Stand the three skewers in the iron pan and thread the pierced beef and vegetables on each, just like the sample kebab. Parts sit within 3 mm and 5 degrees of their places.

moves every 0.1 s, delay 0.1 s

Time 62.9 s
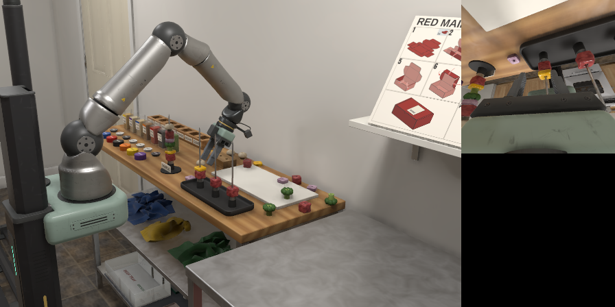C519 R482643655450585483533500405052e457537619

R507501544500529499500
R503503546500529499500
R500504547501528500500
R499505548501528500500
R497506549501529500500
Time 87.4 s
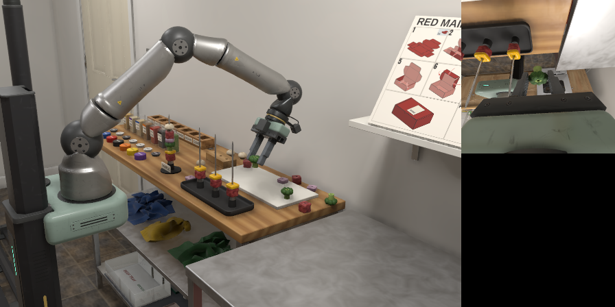C519 R519621597455583467559500419039e464537598

R477461511501501500500
R476474514501502499500
R477488516501502498500
R483497514501501498500
R490501509
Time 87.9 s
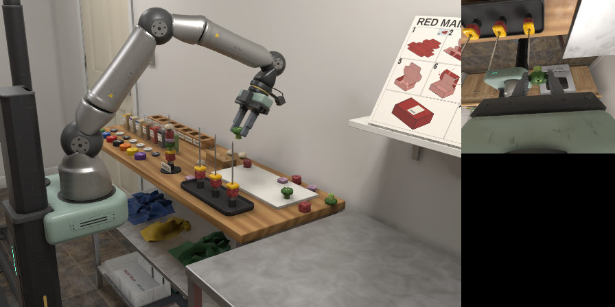C519 R506604604456584469557500418039e450526597

R496502504501501500500
hold
hold
R500500500
R500501500
R500505500
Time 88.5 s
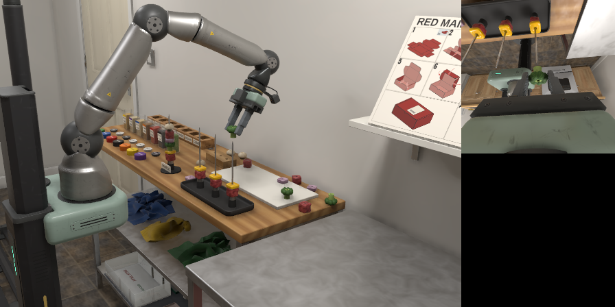C519 R503604607456585470556500417039e448524598

R499509500
R499511500
R500511500
R501515500
R500521500
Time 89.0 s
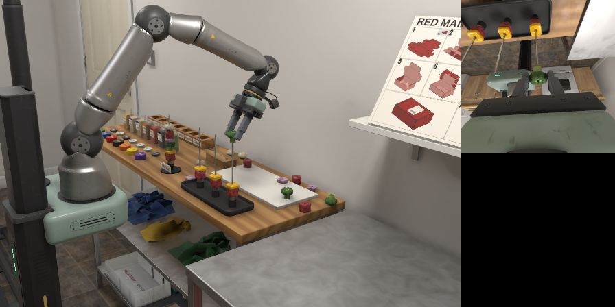C519 R503609607456585470557500418039e449525598

R500528500
R500533500
R500535500
R500535500
R500533501
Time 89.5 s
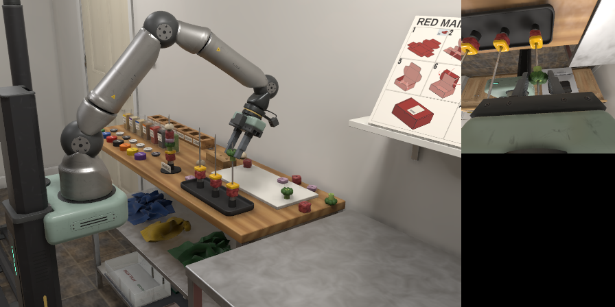C519 R503624607456584470556500417039e455529599

R500531501
R500525500
R500519500
R499513500
R500507500
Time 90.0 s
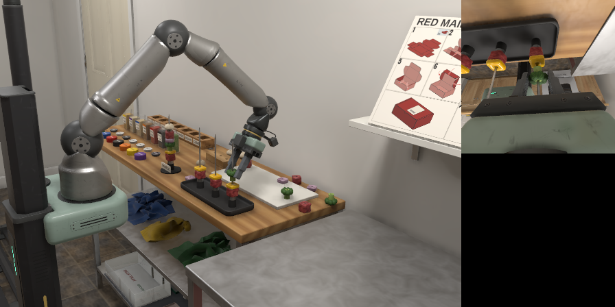C519 R503640607456584470556500417039e461535601

R500503500
hold
hold
hold
R500500500500500500521
hold
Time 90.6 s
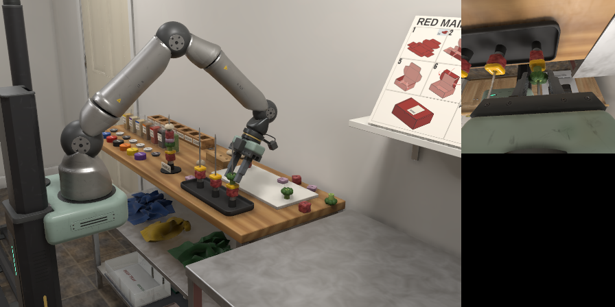C519 R503642607456585470557500418039e462536601

hold
hold
R503500502
R508501505500500499500
R518504509501501499500
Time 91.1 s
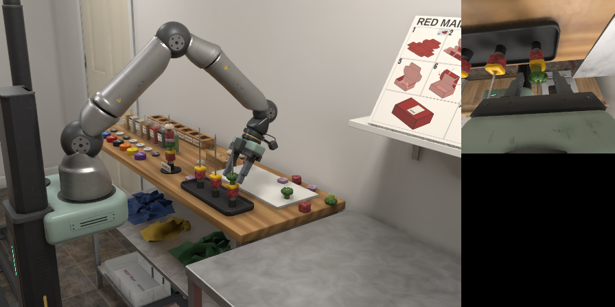C519 R503642607456585470557500417060e462536601

R531506512501501499500
R543508514501501498500
R549509514502500497500
R551509512503499496500
R552509511503499496500
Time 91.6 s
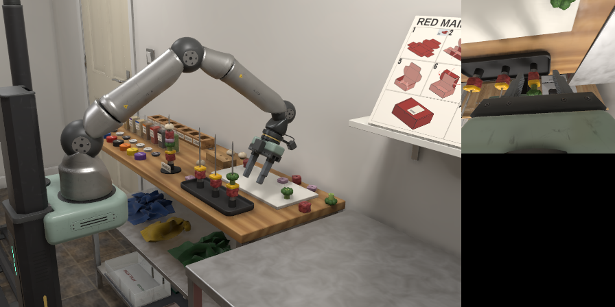C519 R522645613458587472556500417060e472548605

R547508511502499496500
R539507509502499496500
R528505507502499497500
R518503504
R509502502
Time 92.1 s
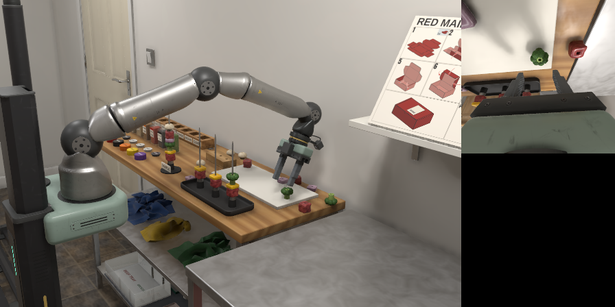C519 R545649618464590476557500418060e483569608

R504501501500499499500
hold
hold
hold
hold
hold
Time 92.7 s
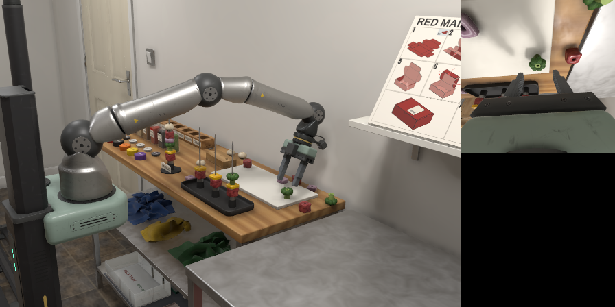C519 R547649619465590475558500418060e484572608

hold
R500508500
R500516500
R500520500500501500500
R500519499
R500514499
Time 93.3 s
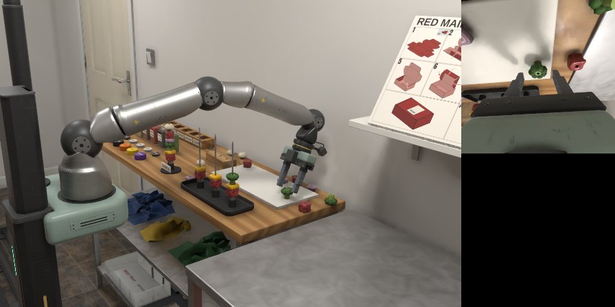C519 R547656619465590476557500418060e485575608

R500509500
hold
hold
hold
R500500500500500500476
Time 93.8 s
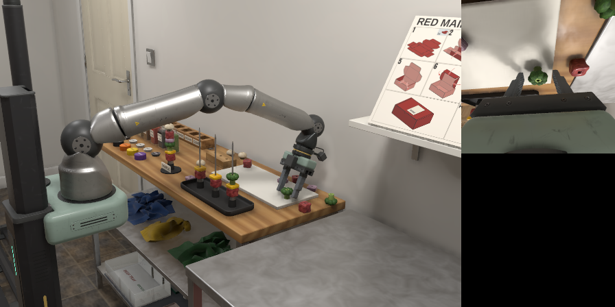C519 R547659619465591476557500418060e486577609

hold
hold
hold
R500499500
R499492500
R496482500
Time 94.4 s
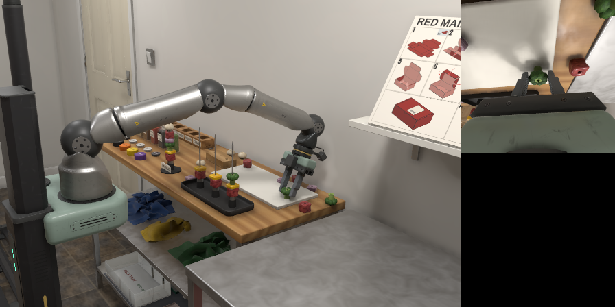C519 R547659619465590476557500418040e486577609

R486469502
R475458504e481452493
R465454505e474445492
R459454504500500501500
R457453505499500502500
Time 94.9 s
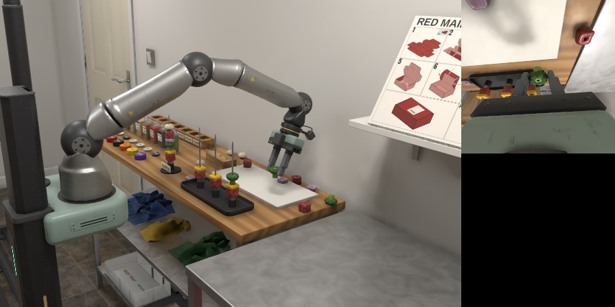C519 R535639620466591476557500418040e477557606

R457453506
R457454506499501502500
R457454505
R455456506
R454461506
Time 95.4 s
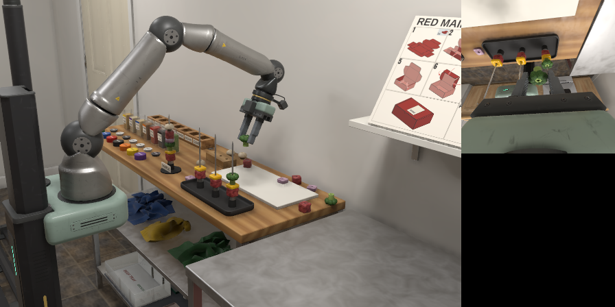C519 R511614624464590475557500418040e457532604

R456473505501500500500
R460486505501500499500
R471495503
R482500502501500500500
R493502501501500500500
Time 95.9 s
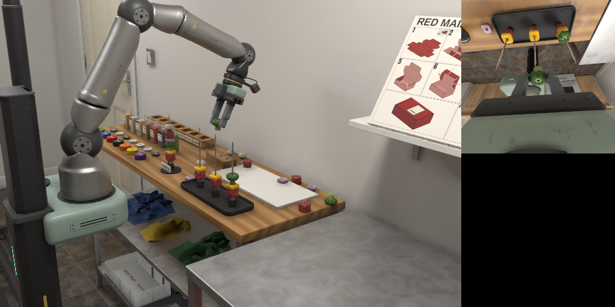C519 R491604626465591476557500418040e437519601

R498501500
R500500500
hold
R500500500
R500504500
R500509500
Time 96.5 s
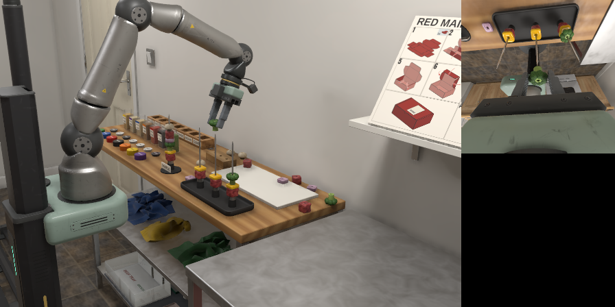C519 R490605626465591476557500418040e436518600

R500511500
R500512501
R500515500
R500520500
R500527500
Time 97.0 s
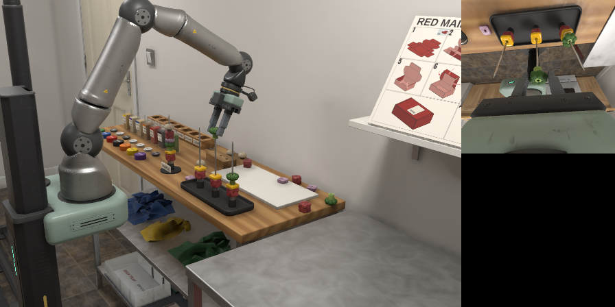C519 R489612626465591476557500418040e438519601

R500533500
R500536500
R500535500
R500533500
R501531500
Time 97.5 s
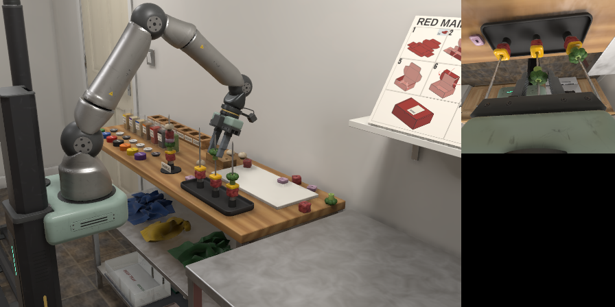C519 R489630626465591476557500418040e445524604

R500526500
R500519500
R500512500
R500507500
R500503500
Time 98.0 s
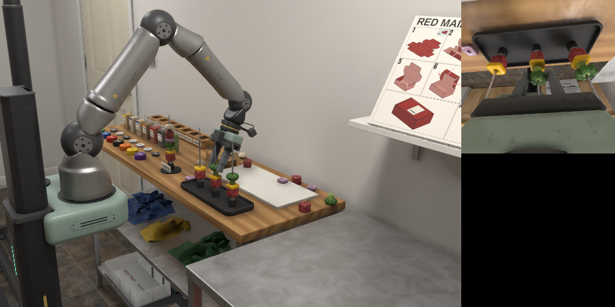C519 R490641626465591476557500418040e451528606

hold
hold
R500500500500500500520
hold
hold
hold
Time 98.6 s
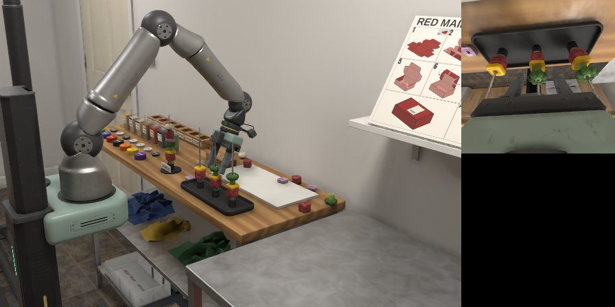C519 R490642626465591476557500418060e452528606

R503500502501500499500
R509501506502498497500
R521502509505495493500
R535503512509492489500
R547503510512489486500
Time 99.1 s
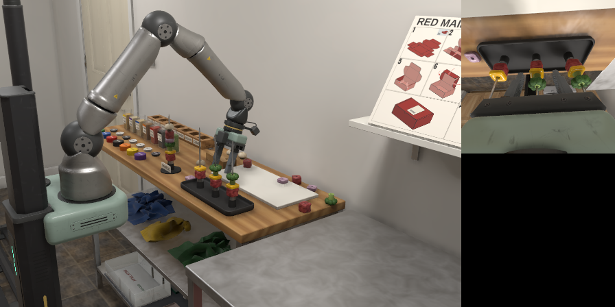C519 R496642629473594480561500421060e452529606

R555502505514488484500
R558502500516487484500
R558503496517487484500e516507470
R558505493518487485500e520511463
R557506490520486486500
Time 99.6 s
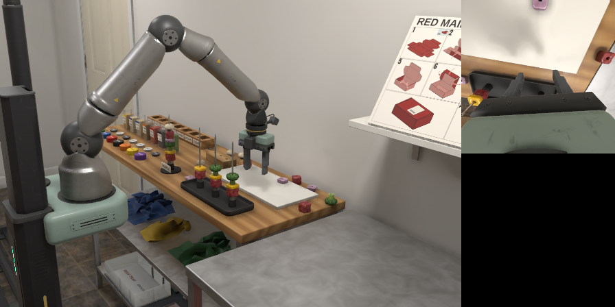C519 R527644630504600505578500437060e458531597

R556507489520486487500
R555507488521487488500
R553508489522488489500
R551509488522488489500
R551509488523487490500
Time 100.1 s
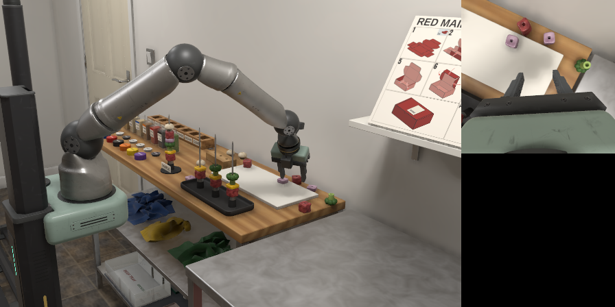C519 R556648624519588544591501459060e472548570

R551508488523487492500
R546508488521489494500
R537508490518491495500
R527507493514493496500
R517505496509496498500
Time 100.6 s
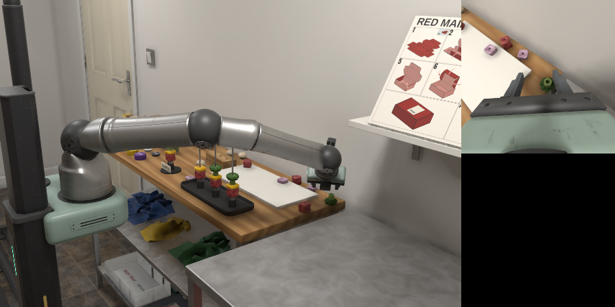C519 R580652618516563576598500480060e485587555

R508503498504498499500
R503501499
R502500500501500500500
hold
R500500500
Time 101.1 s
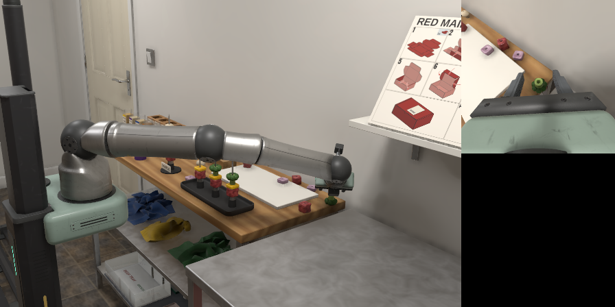C519 R584653617514557581598500483060e488598559

hold
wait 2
R500508500
R499516500
R499521500
R500519499
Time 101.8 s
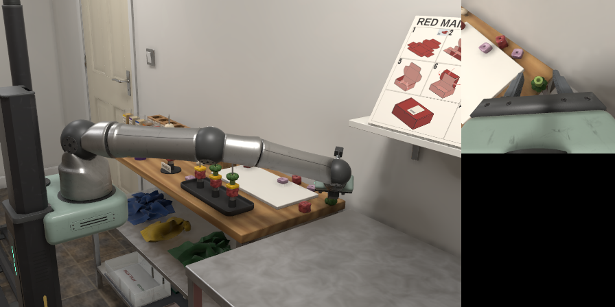C519 R583657617514557581598500483060e488600559

R500514500
R500509500
hold
R500501500
hold
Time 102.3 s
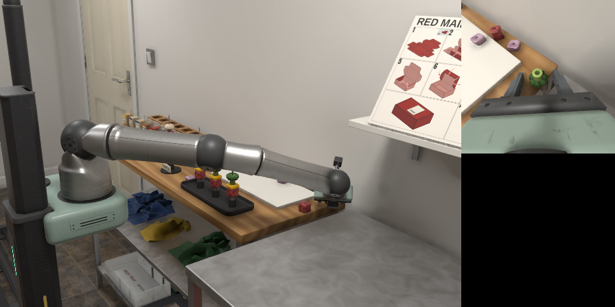C519 R583663616514557581598500483060e488605560

hold
R500500500500500500475
hold
hold
hold
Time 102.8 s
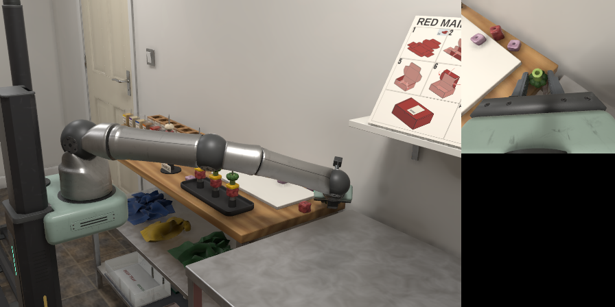C519 R583663617514557581598500483039e488605560

R500499500
R500495500499500500500
R498490500496500500500
R493490500490499502500
R488492501483498503500
R485494502478497503500
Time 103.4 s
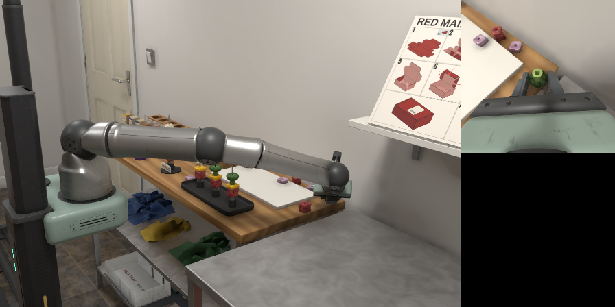C519 R582660617513563576599500483038e488598560

R482495501474496503500
R480496500473496504500
R478496500473497503500
R477496500473497503500
R477495501473496503500
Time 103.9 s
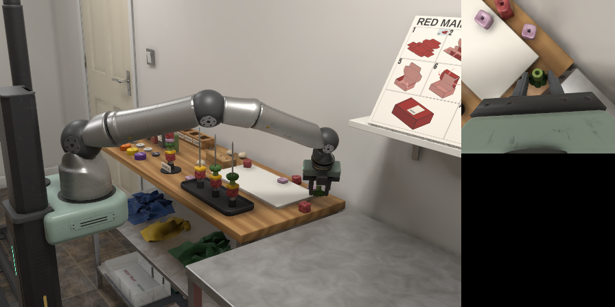C519 R572658617505591540599500489038e486575571

R477497501473496502500
R477497501473497501500
R476498501473497501500
R476499502472496502500
R476500501472496501500
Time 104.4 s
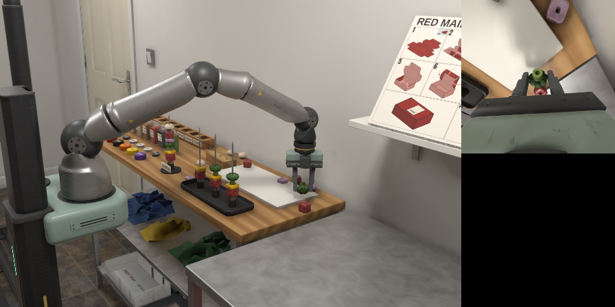C519 R559656618500600491600499495038e482561593

R476500502473496500500
R475501502473497500500
R476503502473497500500e493510539
R477504502473497500500
R478503502474497499500
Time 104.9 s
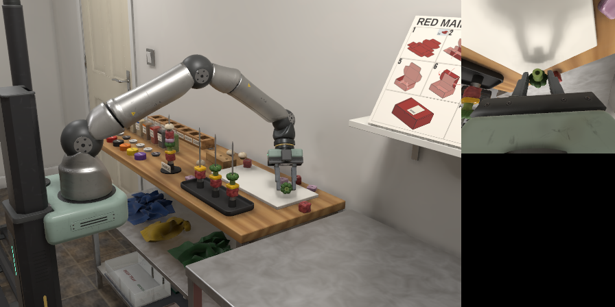C519 R546656619502582443600500502038e477560616

R481502503478497499500
R484502502482497499500
R489501501487498499500
R494501501492499500500
R498501500
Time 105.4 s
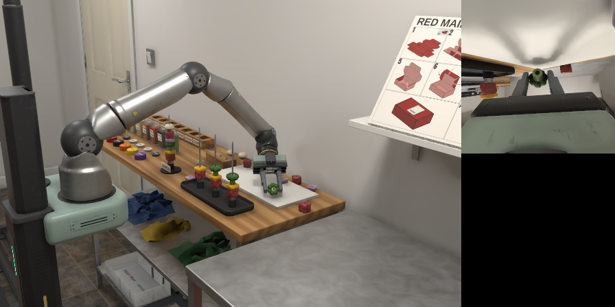C519 R536657620507555417600500508038e473567632

R499501500
hold
hold
R500504500
R500507500
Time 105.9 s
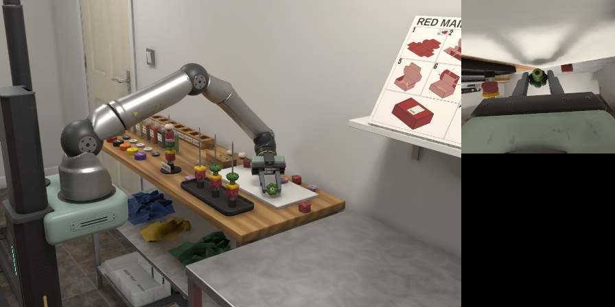C519 R536657620506553415600500508038e473569633

R500507500
R500505500
R500503500
hold
hold
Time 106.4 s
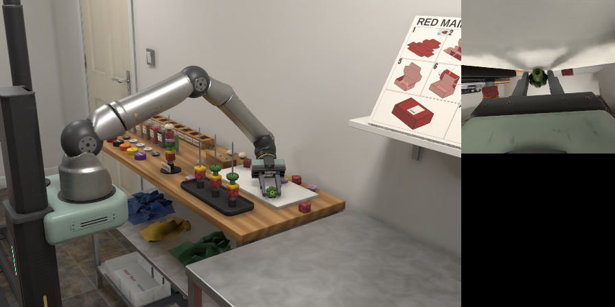C519 R536660620506553415600500508038e473571633

R500500500500500500522
hold
hold
hold
hold
R500500500504500500500
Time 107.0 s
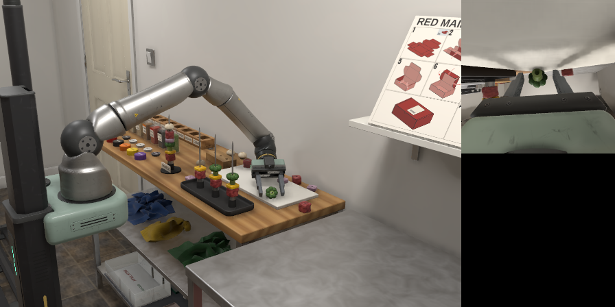C519 R536660620506553415600500508060e473571633

R500498500509500501500
R500496500516500501500
R500495500522501502500
R500493501526501502500
R500493501528500502500
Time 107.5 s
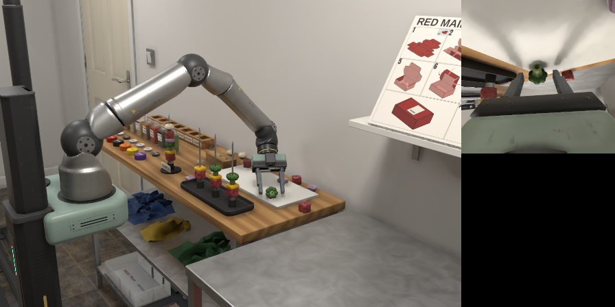C519 R536658620505574433600500507060e473560624

R500493501529500503500
R500493501529500503500
R500494502529500503500
R500494502530500503500
R501493501530500503500e500493442
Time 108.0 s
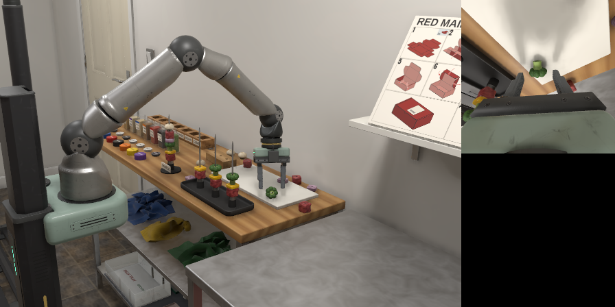C519 R536654621501598481600500508060e471545600

R500493501528500503500e500499442
R500494501525500502500
R500495501521500502500
R500497501515500502500
R500498500509500501500
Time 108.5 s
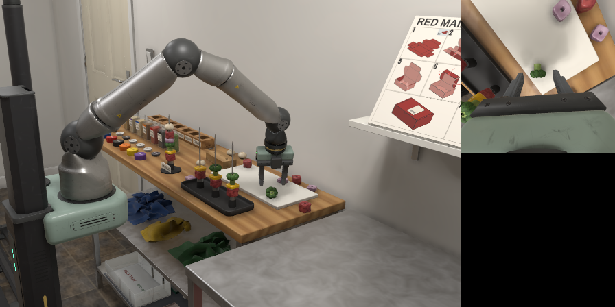C519 R536651621498596526600500508060e470544572

hold
R500501500501500500500
R500501501
hold
hold
hold
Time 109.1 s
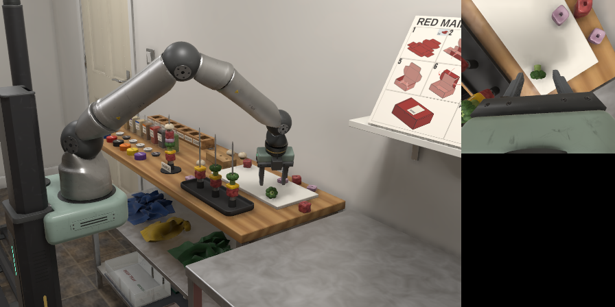C519 R536651621498595532600500508060e470546567

hold
R499508500501501500500
R499516501502502501500
R499519500
R500519500501501500500
R500515500
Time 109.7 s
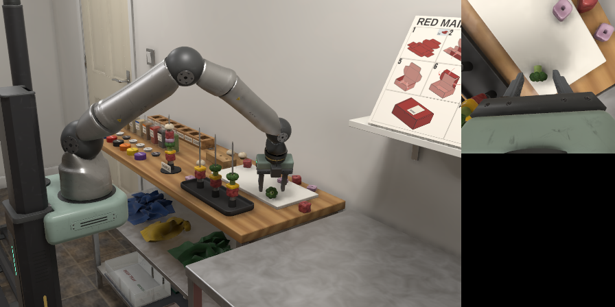C519 R536657621498594534600500506060e472549566

R500509500
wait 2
R500500500
hold
R500500500500500500475
hold
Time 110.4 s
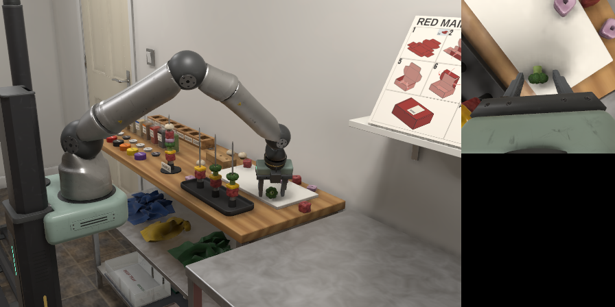C519 R536661621498594534600500505060e474551566

hold
hold
R500499500
R499493500
R497484501498501500500
R488473504492505500500
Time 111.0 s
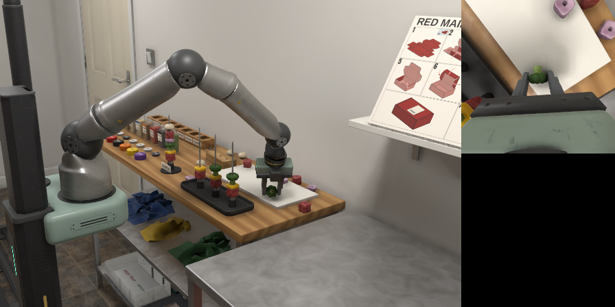C519 R535658621498594534600500505038e473550566

R478464509485509500500
R470459512480512500500
R465459512478514501500
R463458513477515503500
R461457513476515505500
